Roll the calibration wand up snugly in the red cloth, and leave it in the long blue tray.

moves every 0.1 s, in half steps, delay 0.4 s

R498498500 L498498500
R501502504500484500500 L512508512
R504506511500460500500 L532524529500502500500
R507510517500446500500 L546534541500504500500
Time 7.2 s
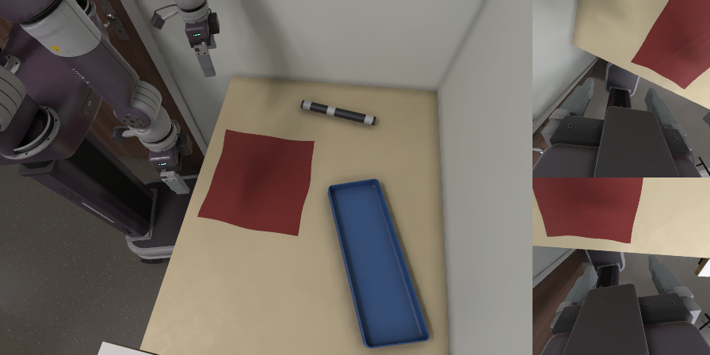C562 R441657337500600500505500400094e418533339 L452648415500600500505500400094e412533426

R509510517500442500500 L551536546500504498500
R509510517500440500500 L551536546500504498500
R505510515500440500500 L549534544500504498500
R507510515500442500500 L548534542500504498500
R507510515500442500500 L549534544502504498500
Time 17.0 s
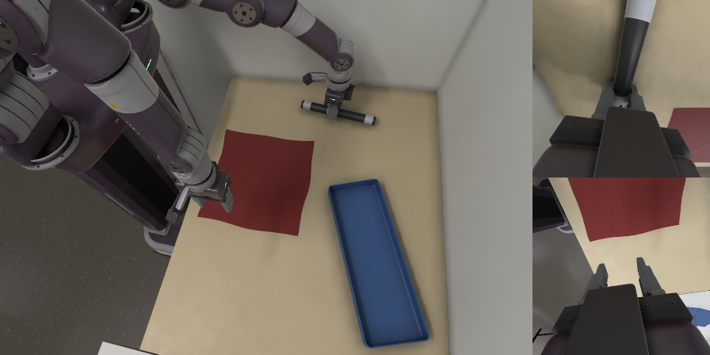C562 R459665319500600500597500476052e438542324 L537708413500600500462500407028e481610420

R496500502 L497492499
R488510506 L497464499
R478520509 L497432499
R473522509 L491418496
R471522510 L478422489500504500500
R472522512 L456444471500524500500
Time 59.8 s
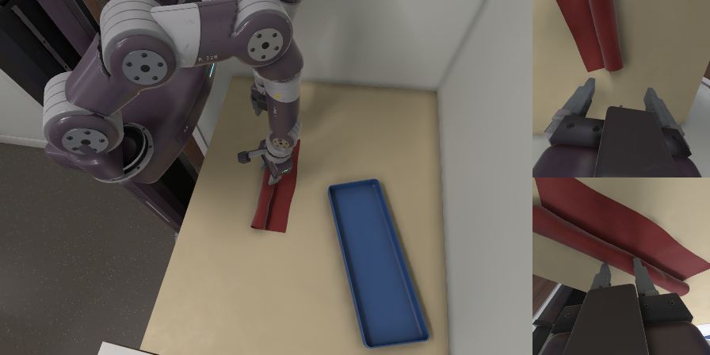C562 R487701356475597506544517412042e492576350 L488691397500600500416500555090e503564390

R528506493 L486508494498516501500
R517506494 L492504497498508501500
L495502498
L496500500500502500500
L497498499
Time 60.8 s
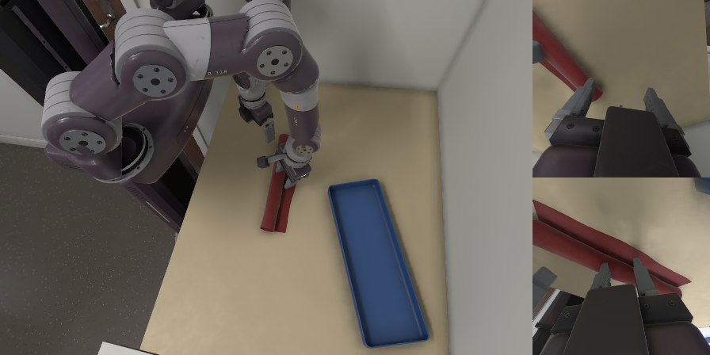C562 R497702353475597508543518412043e496579345 L479696393500600500440500580090e497573378

L492530502
R497504499500500500500 L496536500
L500530500
L498516501
R496502500 L498504501
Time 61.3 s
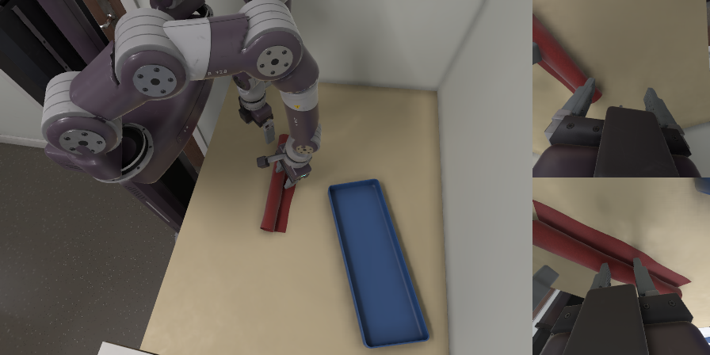C562 R497702353475597508543518412043e496579345 L478699393500600500440500580090e497575378

L498500501
R497492499 L500510500
R499480498 L502522499
R489472501 L502518499
R471472505e478474505 Le504506503
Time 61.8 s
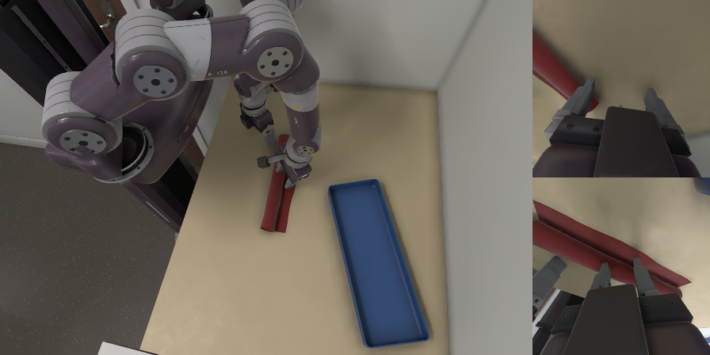C562 R497702353475596508543519412043e496579345 L478704393500600500440500580090e498582377

R460484509
R456498511 L497498499
R470506506
R486512503
R494512501
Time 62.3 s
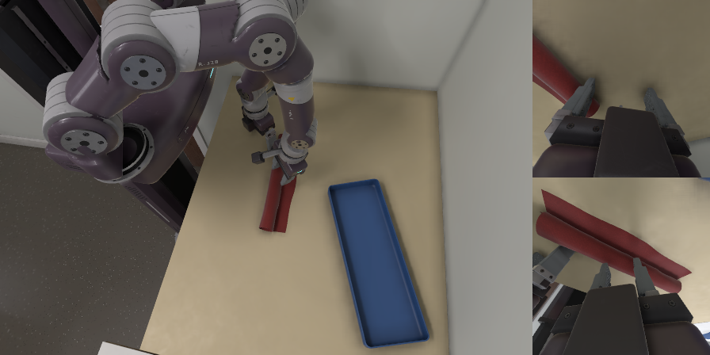C562 R494697354476597508543518412043e494574346 L479708393500600500440500580090e499585377

R496510500
hold
hold
hold
hold
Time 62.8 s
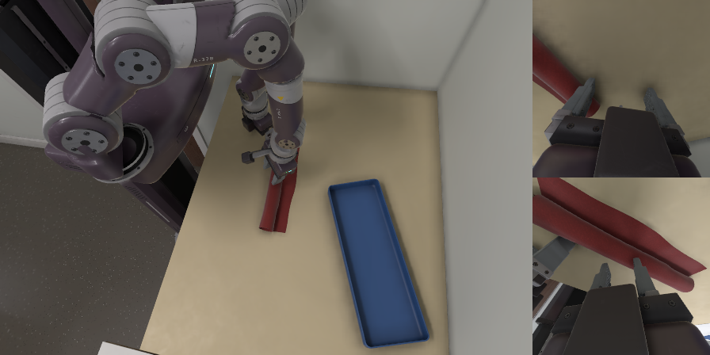C562 R488700355475597508543518412043e491575348 L479708393500600500440500580090e499585377

R498502501
hold
L500500500
hold
hold
R510506497
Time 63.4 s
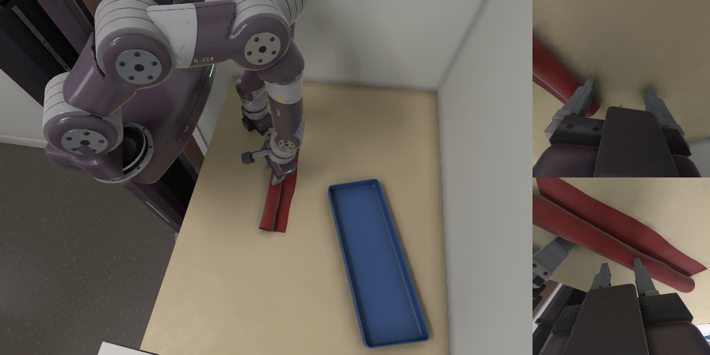C562 R488700355475597507543518412043e492576348 L479708393500600500440500580090e499585377

R521510494
R528512493
R528512493
R528512493
R528514493
R526512494
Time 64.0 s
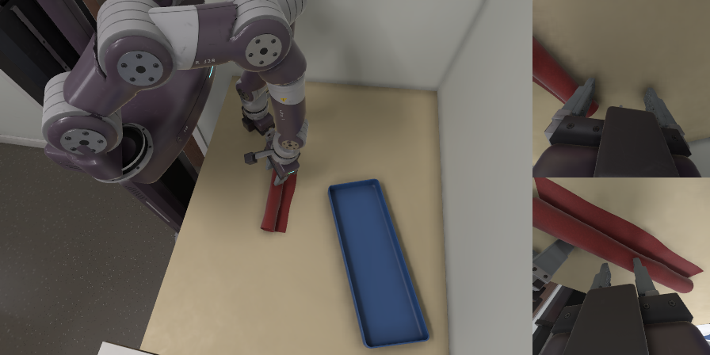C562 R491700355475597507543518412042e493577347 L479708393500600500440500580090e499585377

R528512493
R527510491
R525508492
R515508495
hold
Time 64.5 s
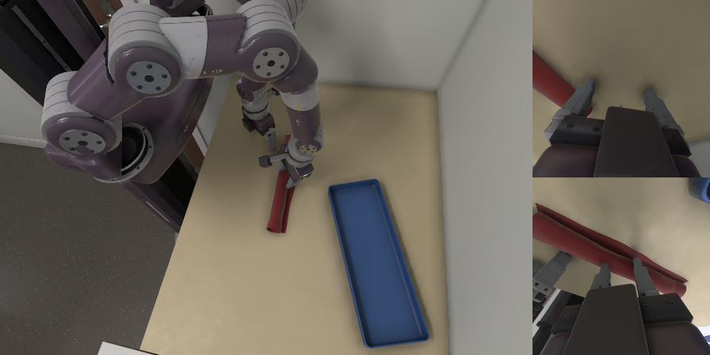C562 R499701353475596508543519412043e495579344 L479708393500600500440500580090e499585377

hold
hold
L513498495
R497504499 L528498493
R499492498 L534498492
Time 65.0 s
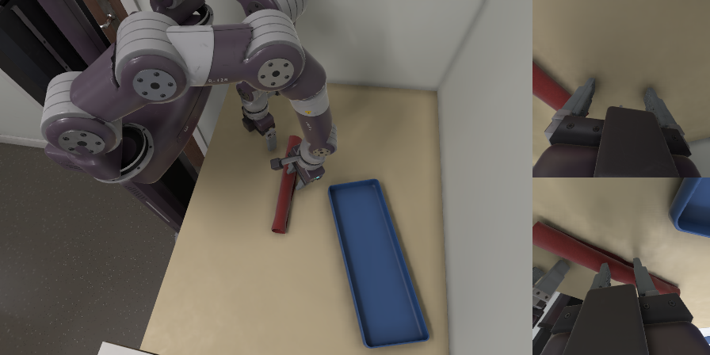C562 R505702352475596508543519412043e496582342 L479708393500600500440500580090e499585377

R499480498 L532498493
R487472502 L520498495
R470474506
R460486509
R460498509
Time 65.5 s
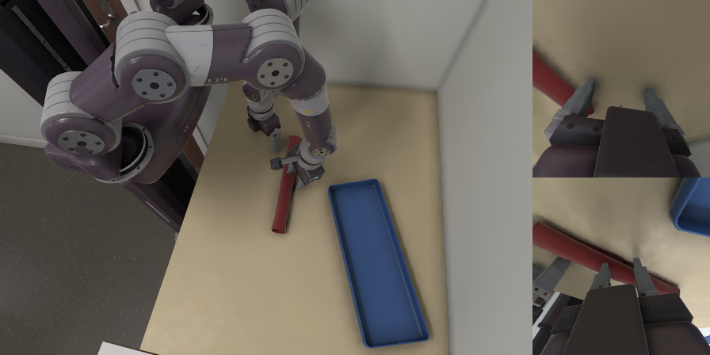C562 R505702351475596508543519412043e496581342 L484708392500600500440500580090e501584379

R473508505
R487512502 L500500500
R494512501
R494508501
R496504502
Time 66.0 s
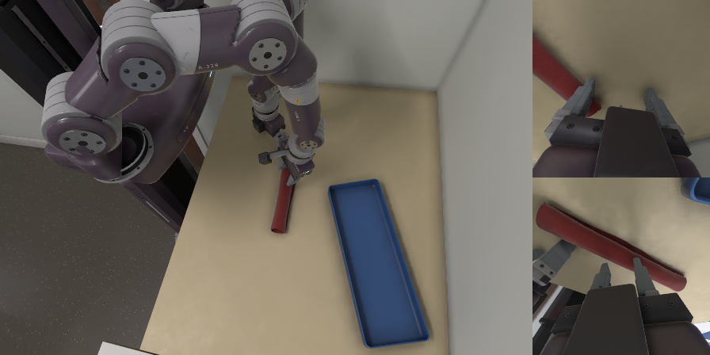C562 R498697353475597508543518412043e494575344 L486708391500600500440500580090e502583380

hold
hold
hold
R510508497
R524512495
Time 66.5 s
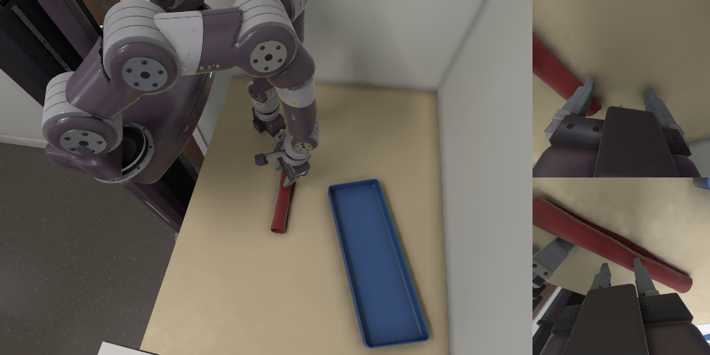C562 R496700353475597507543518412043e494577345 L487708391500600500440500580090e502583380

R529512492
R528512493
R528512493
R528510493
R529508492
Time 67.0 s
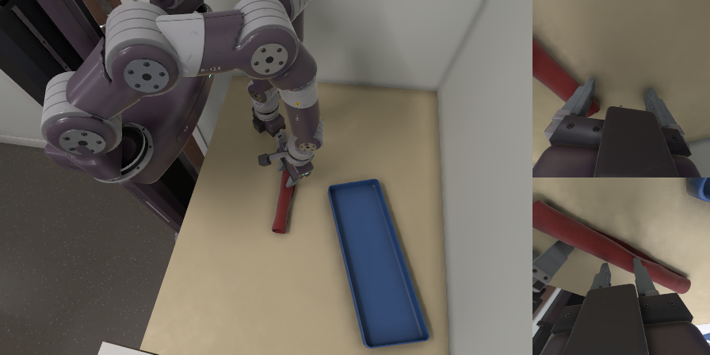C562 R499700353475597507544517412043e495578345 L487708391500600500440500580090e502583380

R529506492
R520494495
R509478496
R499462498500492496500
R492458502501482493500
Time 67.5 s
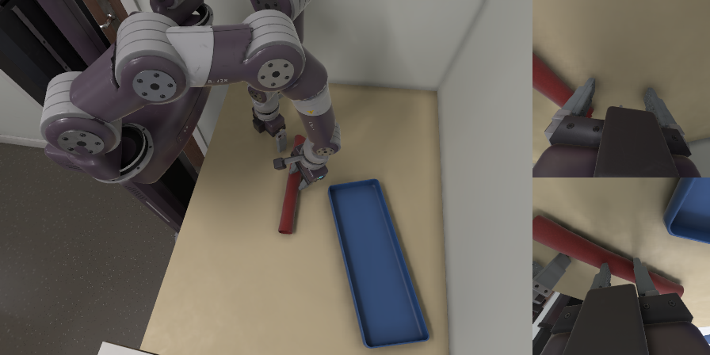C562 R508702351475596508543519412043e497582342 L487708391500600500440500580090e502583380

R490472503501468488500
R489488501502454486500
R487496502502448486500
R486498503502448486500
R486498503501448484500
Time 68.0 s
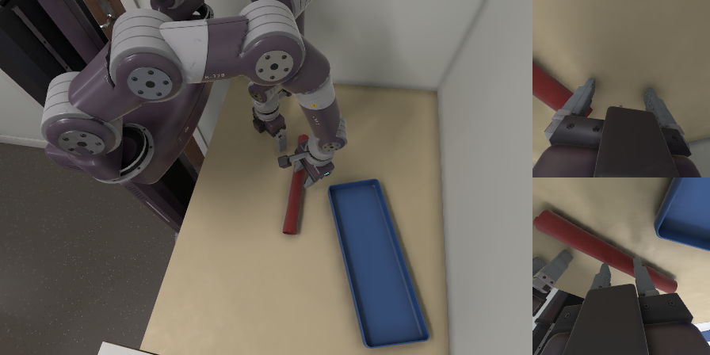C562 R510695350477597507549518415043e496576341 L487708391500600500440500580090e502583380

R484500504503448483500
R486500503502454486500
R487498502501464488500
R492498502500474491500
R494500501502482495500
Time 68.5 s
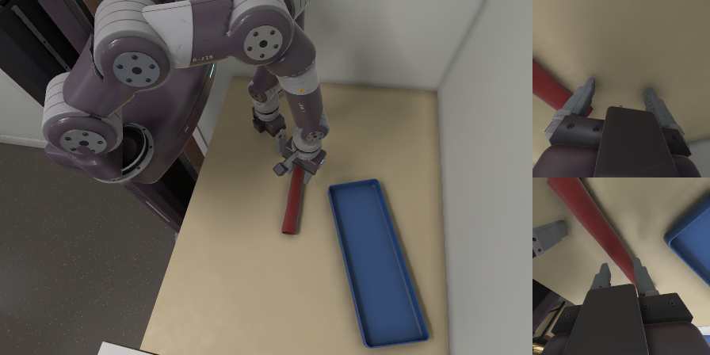C562 R507694351490599500584509447043e492571346 L487708391500600500440500580090e502583380

R496500502501490497500
hold
hold
hold
R504506498500496500520 L495476512
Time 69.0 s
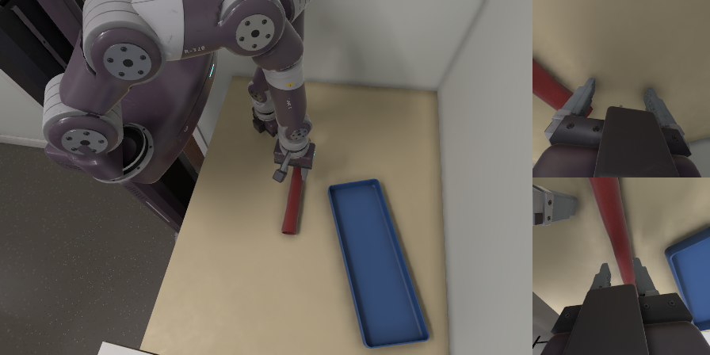C562 R505694351500600500597501476043e490569347 L487708391500600500440500580090e502583380

R508516498500494500500 L493454521
R506524499 L494446528
R502528499 L496448531
R497528499 L499446538
R497528499 L504444547
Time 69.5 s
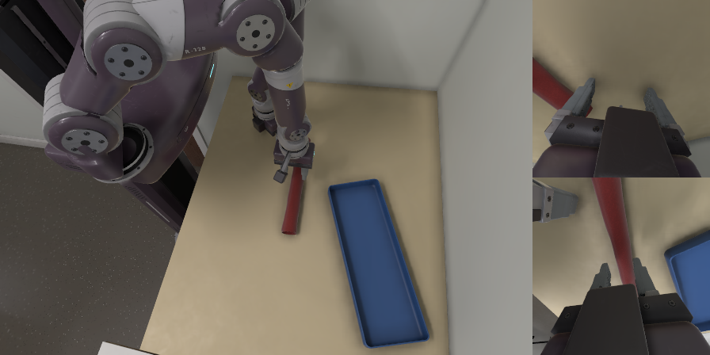C562 R505695351500600500598500479048e490570347 L486706392500600500440500580090e502581381

R498528501 L507444555
R498528501 L509448554
R498516501 L505466533
L499488512
hold
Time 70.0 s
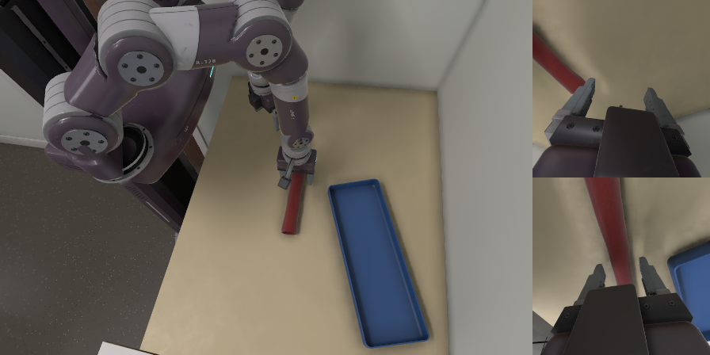C562 R506703351500600500598500480063e492577348 L486691401500600499440501580090e504567393

hold
R497500499500500500462 L499498498
hold
hold
R499498498
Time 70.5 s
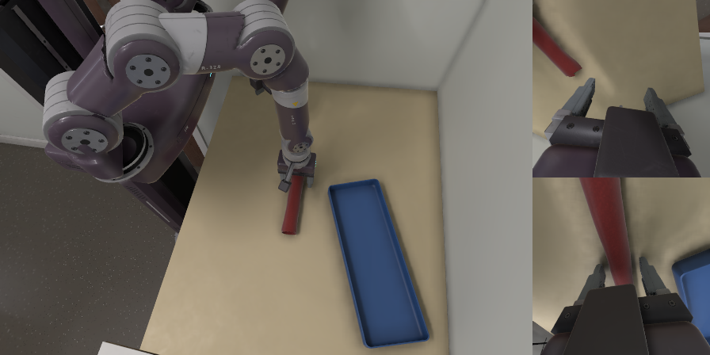C562 R506707351500600500598500480063e493581348 L487684409500600500440500580090e505559404

hold
hold
R498494501499500498490
R498472501
R499446498
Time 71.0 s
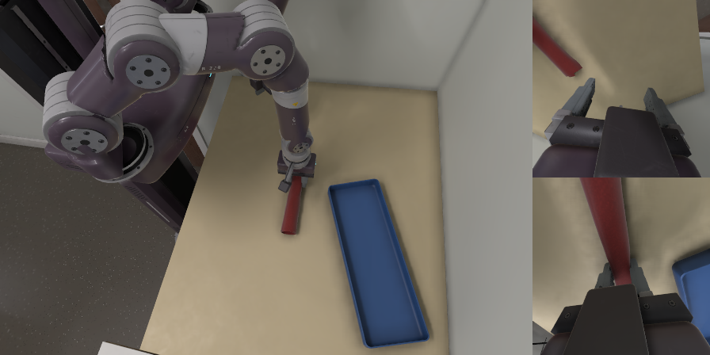C562 R506707351500600500598500480031e493581348 L487684409500600500440500580090e505559404

R502436495
R507438487501498502500
R523450470501494502500
R539466453500492500500
R553482440500490500500
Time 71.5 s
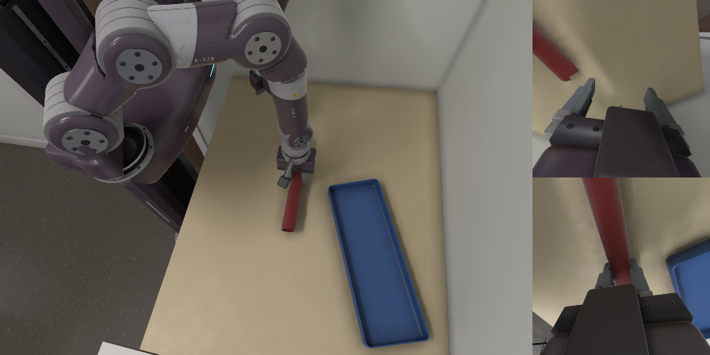C562 R506699351501600500598499480031e492576348 L488684409500600500440500580090e505559404

R560494432500488500500
R561498429500488500500
R559498430499488498500
R559498430499488498500
R559498430497490499500
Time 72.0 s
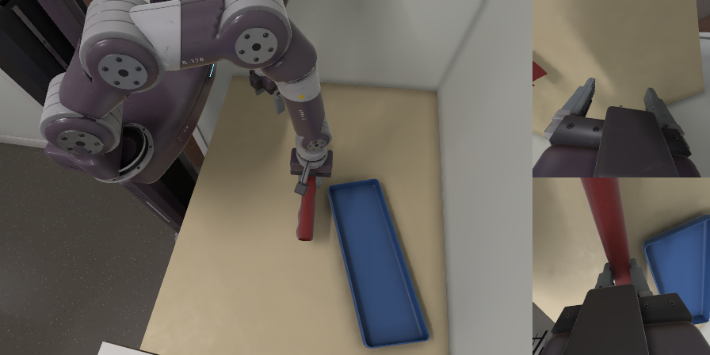C562 R516690340500600501599500487031e492567338 L488684409500600500440500580090e505559404

R561498429497490499500
R561498429499488498500
R561498429499488498500
R557498431499488498500
R551498441499490498500
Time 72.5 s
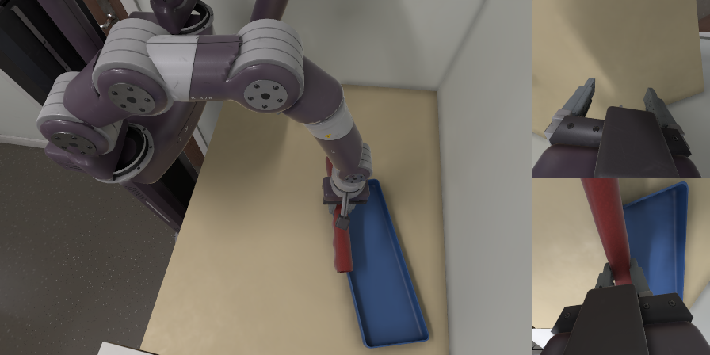C562 R533690321499600500600501498031e496572324 L487684408500600500440500580090e505559404

R545498451499492498500
R531498464499494498500
R518498478499496498500
R510498488
R504498496
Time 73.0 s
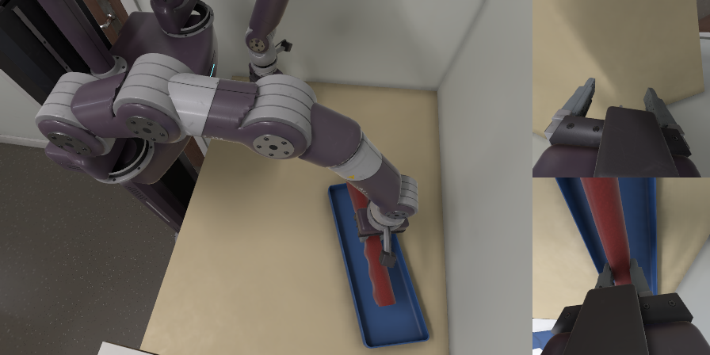C562 R549690303500600501600500508031e499583313 L488684408500600500440500580090e505559404

hold
hold
hold
hold
hold
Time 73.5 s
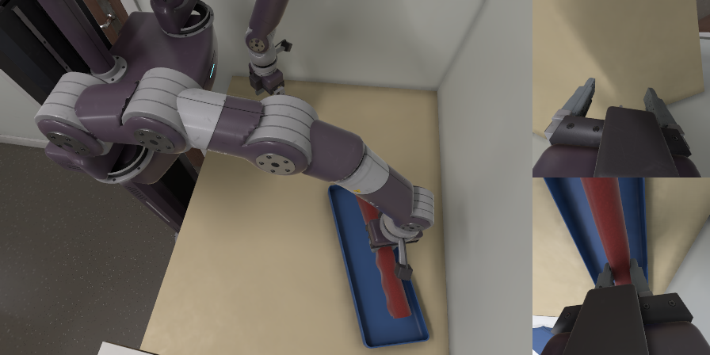C562 R553690299500600500599500511031e500589310 L487684408500600500440500580090e505559404

R496496502
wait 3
R497518495500498500500
R496540491
R495546494
R496538497
R493532499
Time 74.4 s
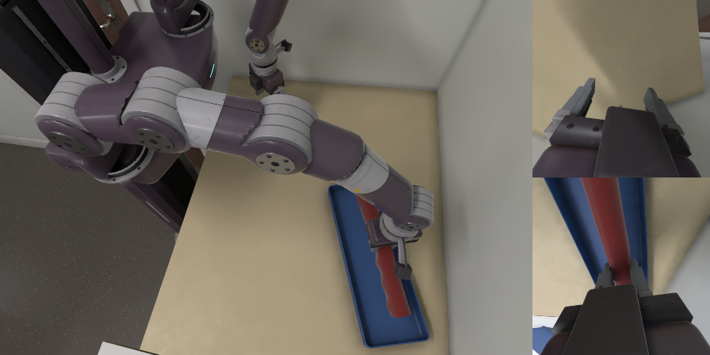C562 R553690299500600500599500511031e500589311 L487684408500600500440500580090e505559404

R491526500
R487518500
R482510500
R481506498
R481504498
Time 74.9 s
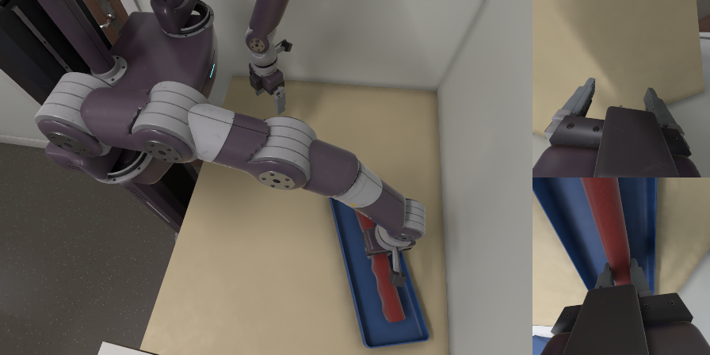C562 R552701297500600501599500512031e499600310 L488684408500600500440500580090e505559404

R487500500
R494498501
hold
hold
R498498501499500498521
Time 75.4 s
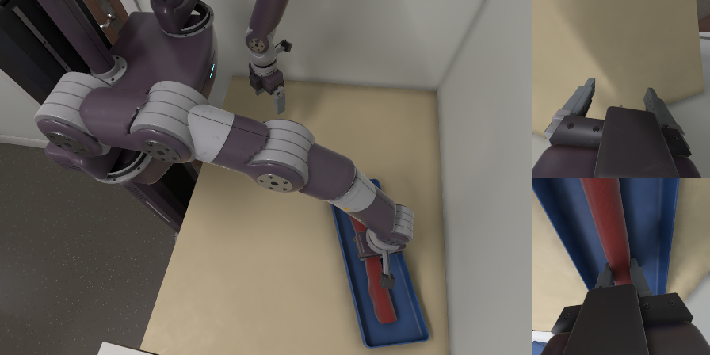C562 R548705297500600500599500512031e499600309 L487684408500600500440500580090e505559404

hold
hold
hold
hold
hold
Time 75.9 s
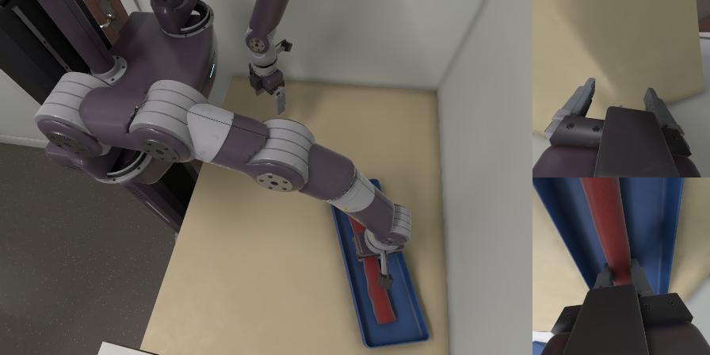C562 R548705297501600500599499512049e499600309 L488684408500600500440500580090e505559404

R498494501
R498476501
R498456501
R497446499
R493444499
R485446496
R472450489
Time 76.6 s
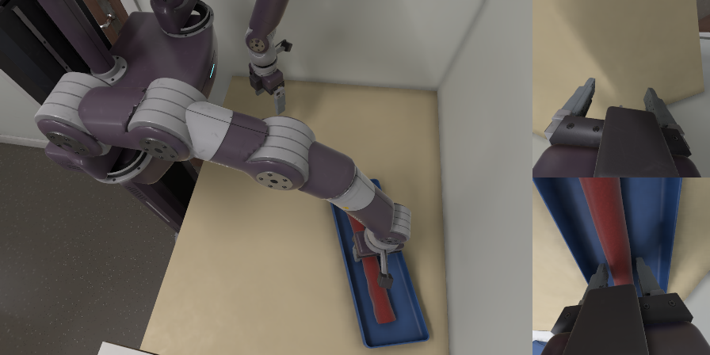C562 R548703297501600500599499512052e499597309 L488684408500600500440500580090e505559404

R448458477
R427464467
R413468461
R406470460
R402468457
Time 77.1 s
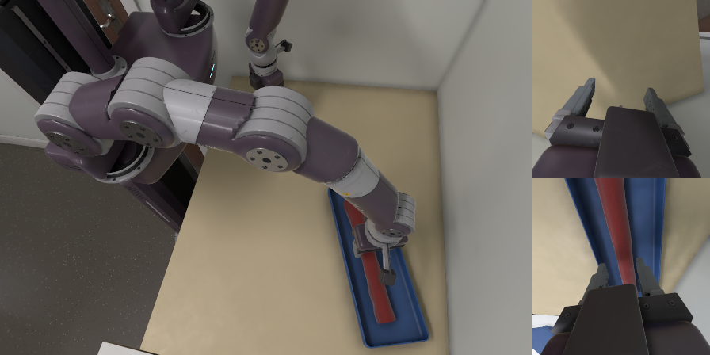C562 R545689296501600500599499512052e497582308 L488684408500600500440500580090e505559404

R405468458499498503500
R405468458
R411472462
R443482475
hold
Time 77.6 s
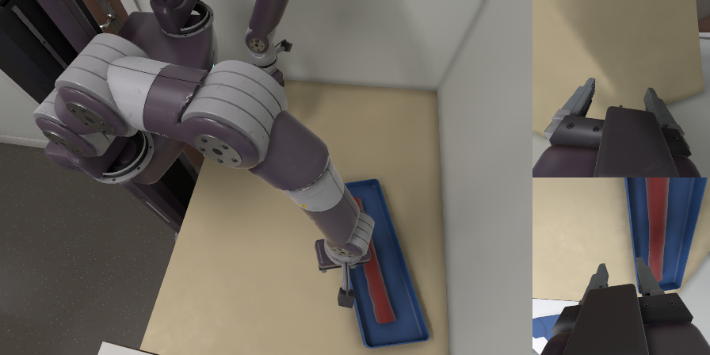C562 R523680285502600500599498512052e488564300 L487684408500600500440500580090e505559404

hold
hold
R496498502
hold
hold
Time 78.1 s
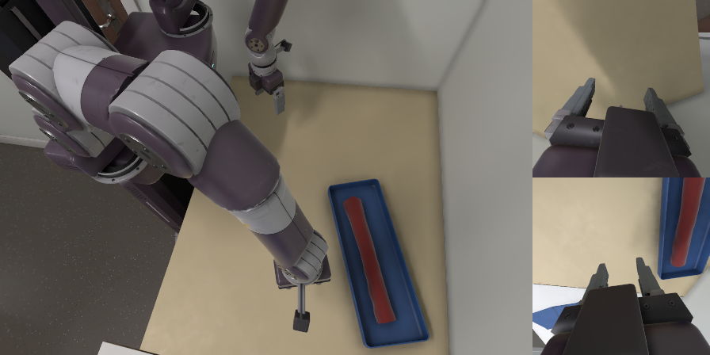C562 R506675277501600500599499512052e479555294 L487684408500600500440500580090e505559404

hold
hold
hold
hold
hold
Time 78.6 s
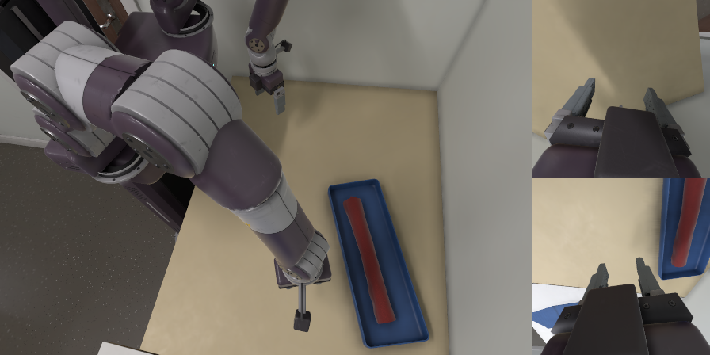C562 R506675277501600500599499512052e479555294 L487684408500600500440500580090e505559404

R498498501
hold
hold
hold
hold
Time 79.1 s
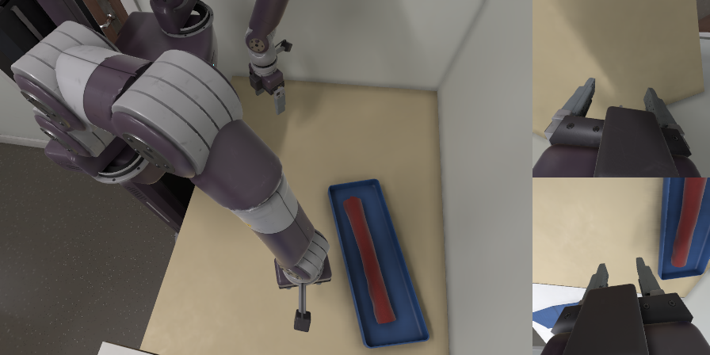C562 R506675277501600500599500512052e479555294 L487684408500600500440500580090e505559404

hold
hold
hold
hold
hold
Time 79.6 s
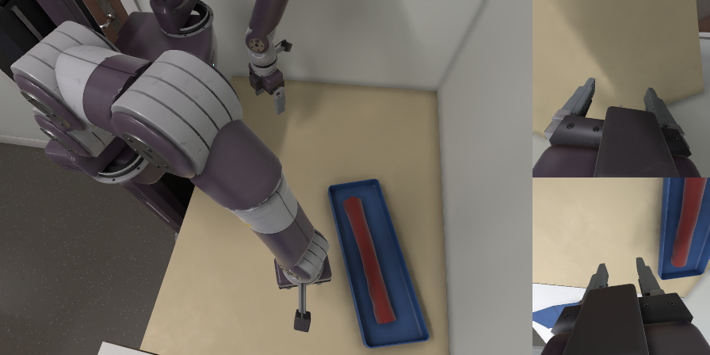C562 R506675277501600500599500512052e479555294 L487684408500600500440500580090e505559404

done
